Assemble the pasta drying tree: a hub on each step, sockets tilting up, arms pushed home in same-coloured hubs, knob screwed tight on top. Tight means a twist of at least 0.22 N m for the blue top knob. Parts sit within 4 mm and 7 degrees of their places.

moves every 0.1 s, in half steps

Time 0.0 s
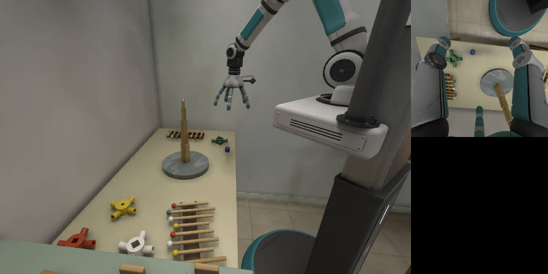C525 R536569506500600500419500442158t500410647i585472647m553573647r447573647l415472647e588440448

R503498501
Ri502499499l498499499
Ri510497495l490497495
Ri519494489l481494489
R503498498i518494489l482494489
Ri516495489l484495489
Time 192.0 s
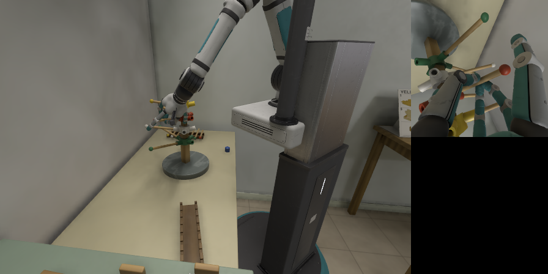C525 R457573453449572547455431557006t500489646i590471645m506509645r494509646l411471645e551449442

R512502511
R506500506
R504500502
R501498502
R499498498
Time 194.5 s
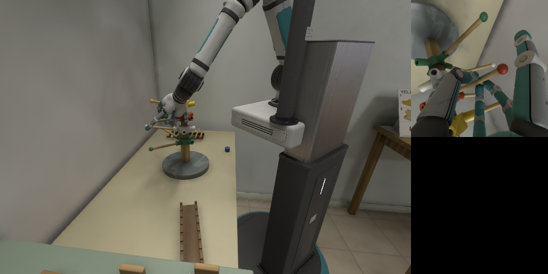C525 R457573452449572547456431558015t500484646i598468641m509513646r491513646l403469641e551449442

R507480481i512496491m501501501r499501500l488496491
R506468468500500500500i509497493l491497493
R509458466i506498495l493498495
R515454472498500497500l495499496
R524446485494500494500
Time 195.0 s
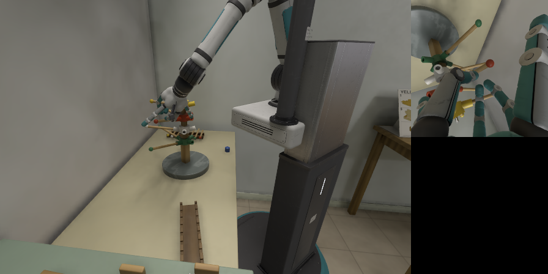C525 R459565445450573547455432557017t500484646i612464630m510513646r490514646l388464630e558447442

R535434499492500491500l499500499
R544424515489500486500l497499497
R552418527488500481500l498499498
R550422528488500481500l497499497
R544434522490500485500
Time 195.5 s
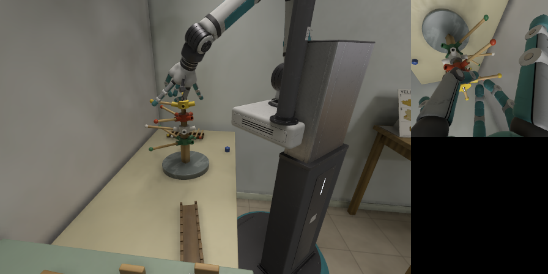C525 R471545448459582540447444563017t500484646i612464630m510513646r490514646l389464631e580442451

R531452516493500488500
R520470509495500492500
R510482505
hold
hold
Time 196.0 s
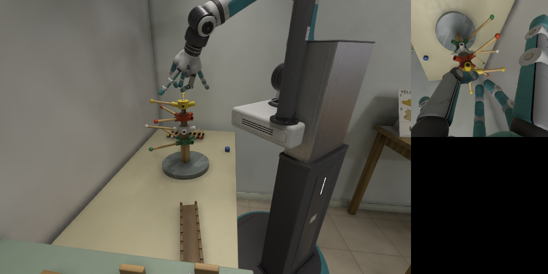C525 R476538450465586536443450565017t500484646i612464630m510513646r490514646l389464631e587442453

hold
hold
hold
R502498503
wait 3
B501498500
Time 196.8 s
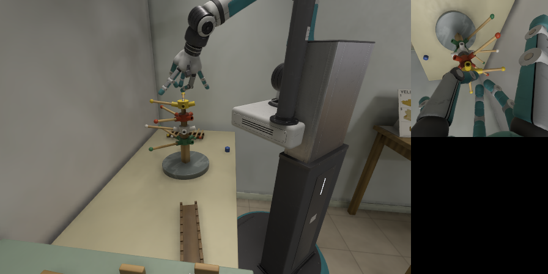C525 R476538451465586536443449565017t500484646i612464630m510513646r490514646l389464631e587442453

B505491500
B511480500
B518469500
B523460500
R501500506 B527453501
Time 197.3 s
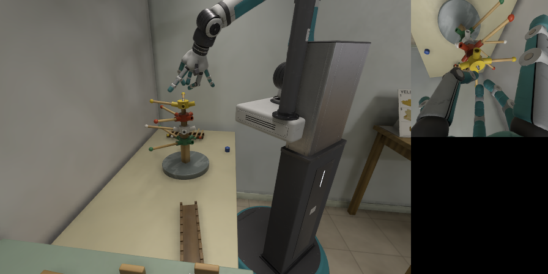C525 R483538466465586536443449565017t500484646i612464630m510513646r490514646l389464631e594442466

B530448501
B532444500
B533443500
B532443501
B531446501
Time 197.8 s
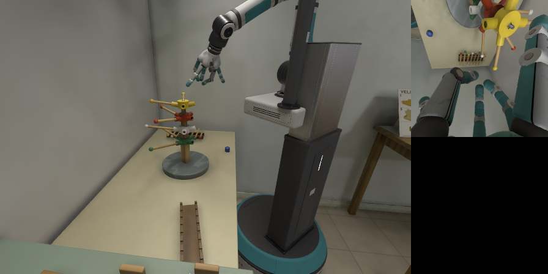C525 R497538497465586536443449565017t500484646i612464630m510513646r490514646l389464631e608442497

B528450500
B525457500
B520464500
B515474500
B509484500
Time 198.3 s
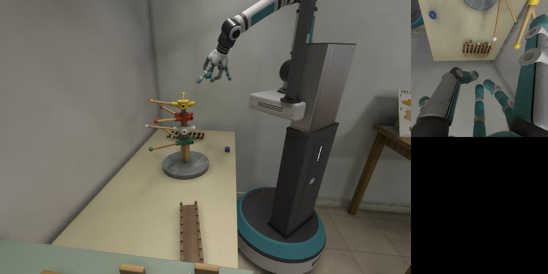C525 R507538518464586536443450565017t500484646i612464630m510513646r490514646l389464631e618442519

B504494500
hold
hold
hold
hold
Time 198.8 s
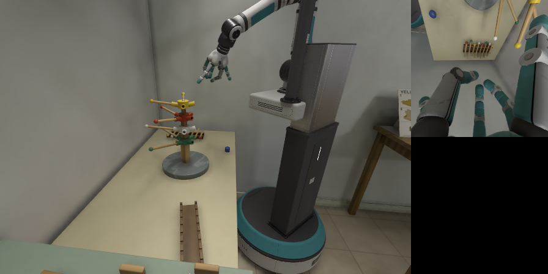C525 R507538518465586536443449565017t500484646i612464630m510513646r490514646l389464631e618442521

R502498503
R496502505498502504500
R489508509494504506500
R480516517490506511500
R471522525486508516500
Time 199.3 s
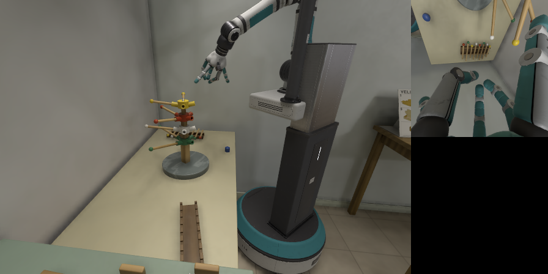C525 R503541520461586533448450569017t500484646i612464630m510513646r490514646l389464631e617442521

R457528536484508512500
R443534545483506503500
R427536552485504491500
R418538558487500480500
R423538555491496477500
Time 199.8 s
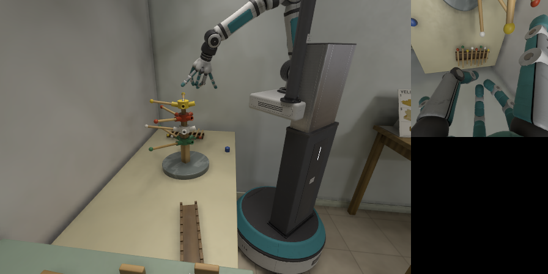C525 R485551533468592522448463577017t500484646i612464630m510513646r490514646l389464631e598444520

R434538550494494478500
R444544546496490479500
R448558546497484480500
R451574549499478479500
R453588553502474480500
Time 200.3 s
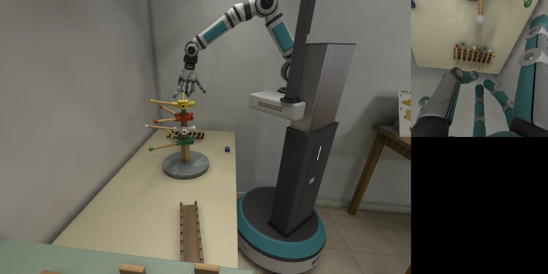C525 R470567546485598516432478570017t500484646i612464630m510513646r490514646l389464631e571455525

R456600555503470482500
R460606553502466485500
R464610553503464486500
R469612549503464486500
R470614547502464487500
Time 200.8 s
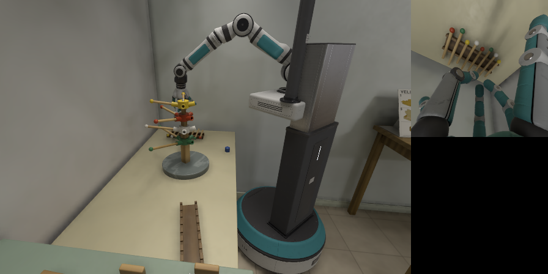C525 R460597560496599515411489544017t500484646i612464630m510513646r490514646l389464631e548476534

R470612547503464489500
R473604545501464490500
R478592540501468490500
R482576532500474493500
R487558525501480494500
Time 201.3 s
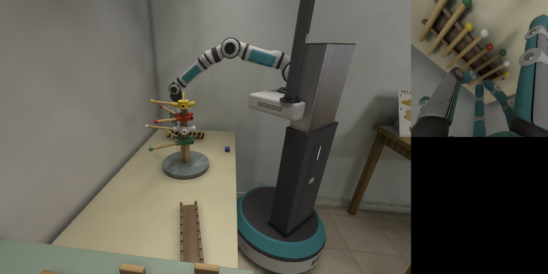C525 R453623571501599515401499517017t500484646i612464630m510513646r490514646l389464631e536502541

R492536517501486497500
R495520510502492499500
R498508504
hold
hold
hold
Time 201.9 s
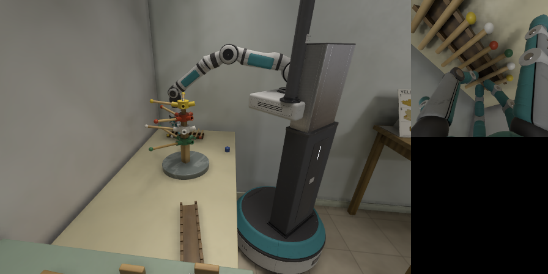C525 R452627573502599516401500512017t500484646i612464630m510513646r490514646l389464631e534509542

hold
hold
R503496498
R502494496
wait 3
R503506501
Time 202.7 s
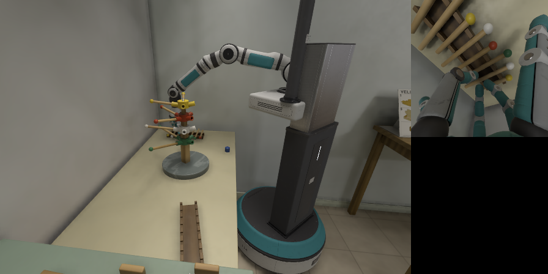C525 R452627572502599516401500512017t500484646i612464630m510513646r490514646l389464631e534509542

R502514499
R502530499
R502540499
R502544499
R502536499
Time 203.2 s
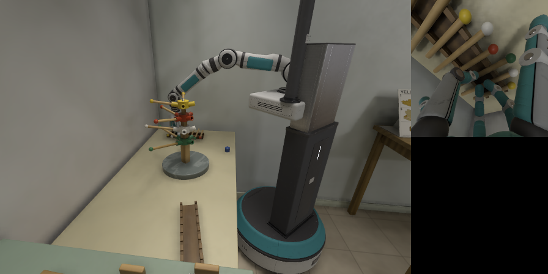C525 R451635572502599516401500512017t500484646i612464630m510513646r490514646l389464631e533516542

R502524499
R503514501t500501500m499499500r501499500l498499498
R503506501t500504500m497496500r503497500
hold
Rt500504500m497497500r503496500
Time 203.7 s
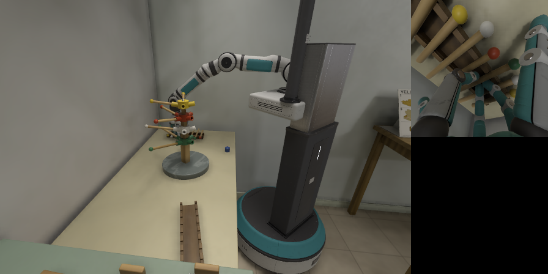C525 R451640572502599516401500512012t500486646i612464630m508511647r492512647l388464630e532520542

Rt500499500m501500500r503496500
Rt500501500m500499500r500499500
Rt500513492i499500500m493490493r506491493l501500501
Rt500525483i497501503m486481485r512483485l504501503
Rt500532474i494502505m482475477r517476478l507502506
R502494499t500530475i494502505m483476478r516477479
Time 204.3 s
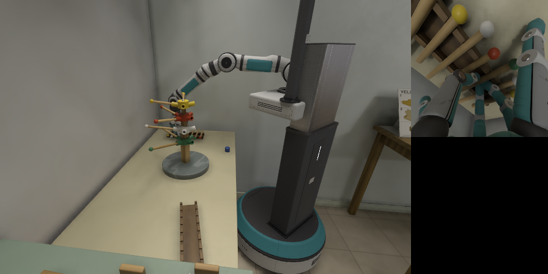C525 R451640572502599516401500512006t500488645i608465634m506509646r494509645l391465633e532520542

R502486499t500530476i494502505l506502505
R502478499t500529477i494502505l506502505
R504464500500498500500m484476479l506502505
R510452496l506502504
R521452485496492498500l502501502
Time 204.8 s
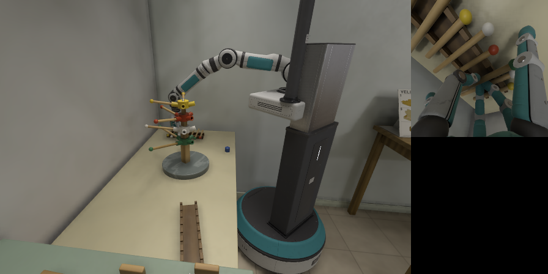C525 R452633572502599516401500511006t500489645i600467640m506509646r494509645l400467640e533513542

R533462470495484496500
R550466452491474494500l502501501
R568466435488466491500
R580462425486460490500
R589460417485456491500l503501502
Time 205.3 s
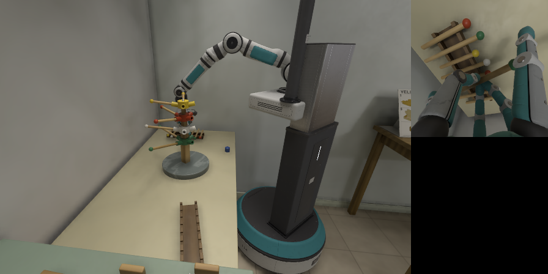C525 R466624558505600508401506485006t500489645i600468640m506509646r494509645l403469642e539493537

R590460409484458493500
R588464406483462496500
R583468402485470498500
R580474397486476500500
R576478392488484503500
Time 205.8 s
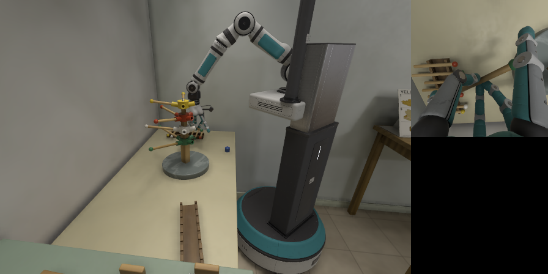C525 R489615532506600497411504454006t500489645i600468640m506509646r494509645l405469643e550474528

R572482388489490505500
R565486385490498506500m485475478r515477479l499500499
R561490382493502507500
R552490379494502506500
R544486374498498504500l502500501
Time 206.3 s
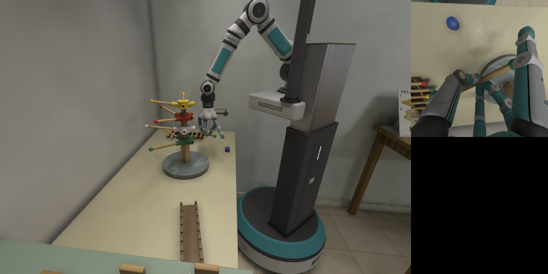C525 R505612501500600490413496451006t500489645i600468640m506509646r494509645l405469643e560464514

R534480373503490498500
R524476372509484495500
R512472371513476490500
R501468372517470485500
R495468381517468482500
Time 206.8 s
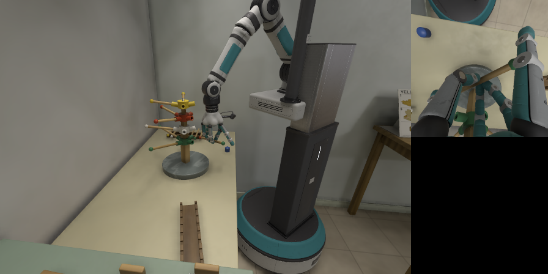C525 R510606467508600501423506437006t500489645i600468640m506509646r494509645l407470644e564464495

R494470391517468482500
R493474413514474484500
R493480436510480486500
R488488465505488490500
R482496490503494493500
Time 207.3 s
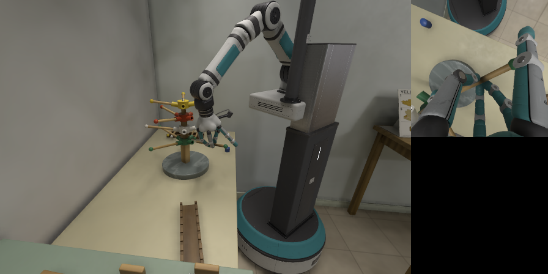C525 R508600446519597516440525424006t500489645i600468640m506509646r494509645l407470644e561474481

R481502507
R484502512
R492502510498500501500
hold
R501498502
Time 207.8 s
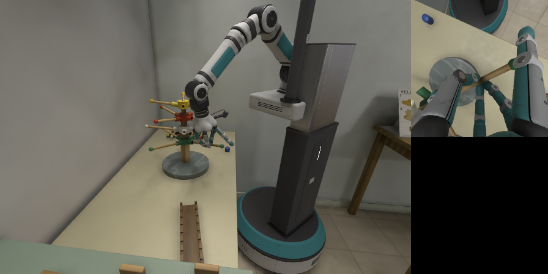C525 R505601447520597516441525423006t500489645i600468640m506509646r494509645l407470644e559476482

hold
Rt500528478m485475478r514476480l501501500
hold
hold
Rl503501501
R502500503
hold
hold
R501498502
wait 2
R497502507
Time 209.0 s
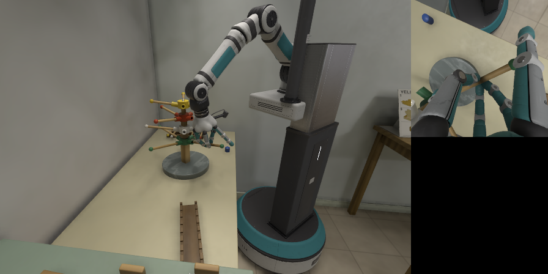C525 R505601448520597516441525423006t500489645i600468640m506509646r494509645l411471645e559476482

R494504509499500498500
R494504509
R495500508
R495500508
R495500508m486474478
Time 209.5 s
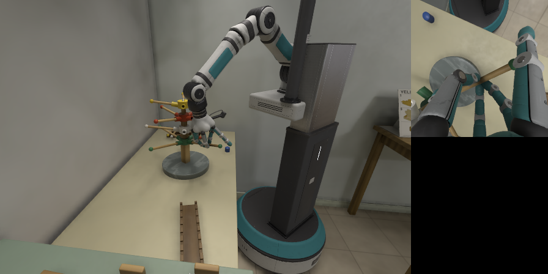C525 R503602449521597516442525423006t500489645i600468640m506509646r494509645l411471645e558477482

R496500505
R499498503
hold
hold
R499500506
R494502509
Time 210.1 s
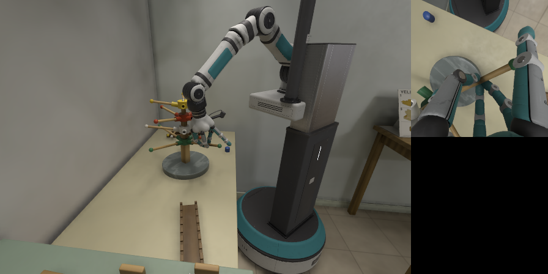C525 R502602450521597516441525423006t500489645i600468640m506509646r494509645l411471645e557478483

R492502510
R495502508
hold
R499500503
hold
hold
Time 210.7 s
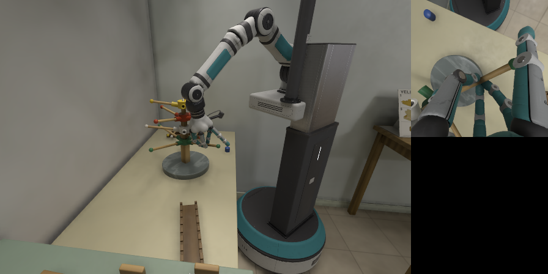C525 R501603451521597516441525423006t500489645i600468640m506509646r494509645l411471645e556478483

R495500508
R488504512
R483504515
R483502515
R490500511
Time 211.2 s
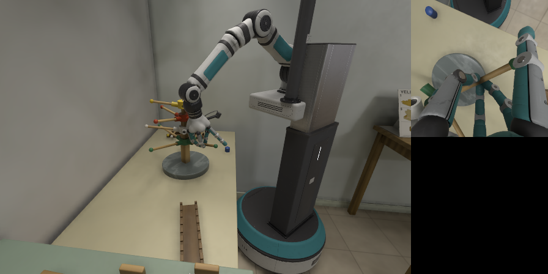C525 R498604453521596516441526423006t500488645i600468640m507509646r495509645l411471645e555480484

R495500508t501528478m485474477r512476480
R499500506
R501500502
R504498500
R506496499
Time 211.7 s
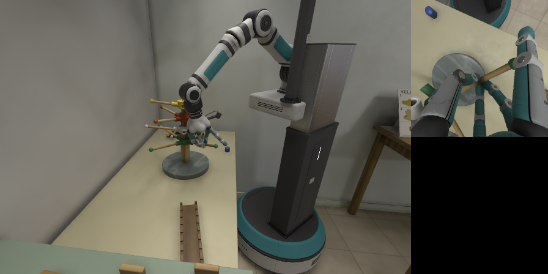C525 R498604453521596516441525423005t500488645i600468640m507509646r494509645l411471645e555480484

hold
R504498500
hold
hold
R503498501500502500500t501523484m489480484r510482486
Rt500508496m496493496r504493496
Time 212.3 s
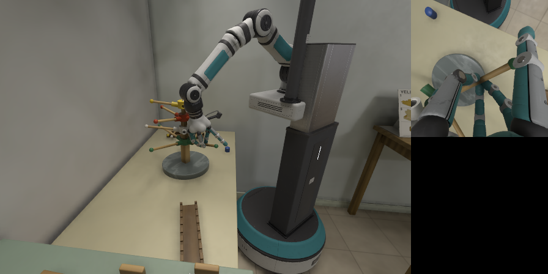C525 R499604453521597516441525423006t500488645i600468640m506509646r494509645l411471645e555479484

Rt500499500m501500500r500501500
hold
R502498499t500500499m500500499r500500499
R502498499500498500500t500500499m500500499r500500499
Rt500499499m501501499r499501499
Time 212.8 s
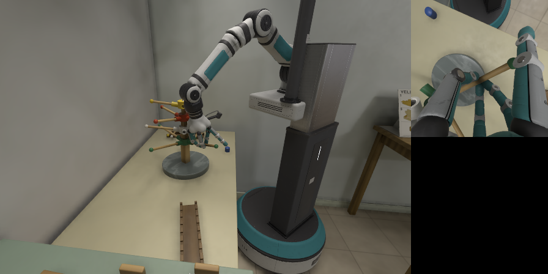C525 R499604453521596516442526423011t500485646i600468640m507510646r493511646l411471645e555479484

hold
hold
hold
R503492498
R505484492
R507480489
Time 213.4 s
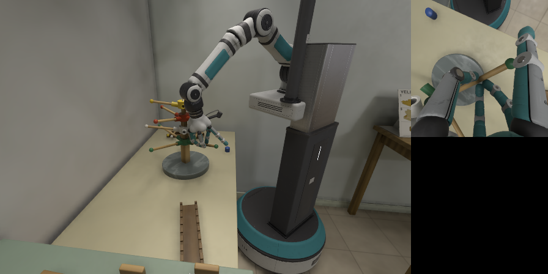C525 R499602452521596516442526423012t500484645i600468640m508511645r492511645l411471645e556479484

R508478486t500500501i506498495m501502501r499501501l489496494
R508480483t500499501r498502501l487496492
R510480482t500497501i507498494m503504501r497503501l483494490
R514478484502500503500i509497493l485495489
R518474491505502509500r498502501l489496492
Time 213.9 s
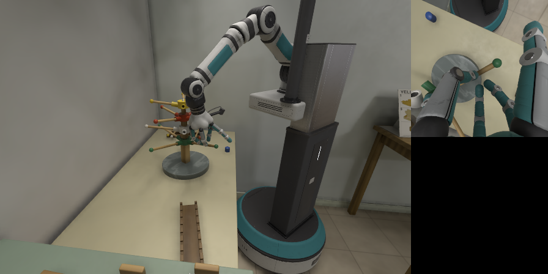C525 R501597447520597517441525423019t500482646i607465634m510514646r490514646l393465635e559476482

R523472507508502514500i506498495l495498495
R525474525512502519500
R525476541512504523500l496499496
R525480552512506528500t500501500m499499500r501499500
R516488572510508527500t500502499m499498499r502498499l496499496
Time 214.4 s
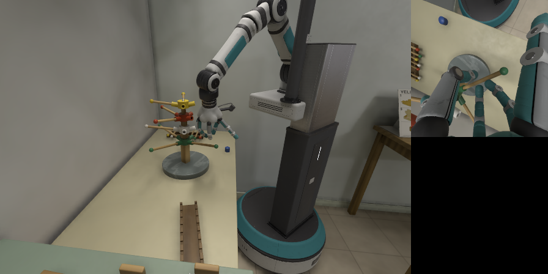C525 R507591455502597526434521428021t500482646i613463629m511515646r489515647l391465633e569465485

R505500588506512525500t500508496i498501502m496494497r505494496l498500498
R492514609501516525500t500499500i499500500m500501500r501500500l496499496
R485526620496520524500t500504498i499500501m497497498r503497498l497499497
R479532626492520521500t500507496i496501503m496494496r504494496l500500499
R474534625488520519500t500513493i494502505m493491494r506491494l503501503
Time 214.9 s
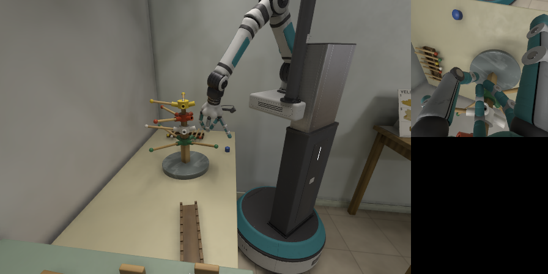C525 R504595483485595526421505439010t500487644i612464630m508511644r493510644l392465634e572458497

R468536623487522517500t500509495m495493495l505501504
R463538622489522516500t500491505i504499497m503506504r496506504l493497494
R459538620489522516500t500489507i506498495l492497493
R455538617490522514500
R447538615488522512500
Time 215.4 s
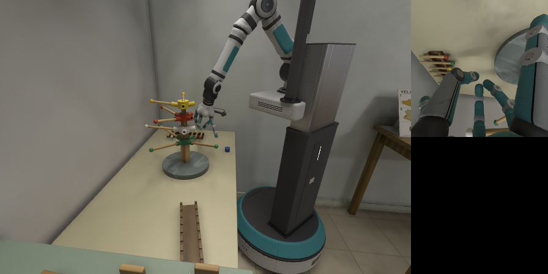C525 R495605512477595519412488454013t500485645i612464630m509512645r491511645l390464632e564460512

R439538611490524511500
R432536608491526512500
R428534604493526511500
R420532599494526509500
R413530596494526509500
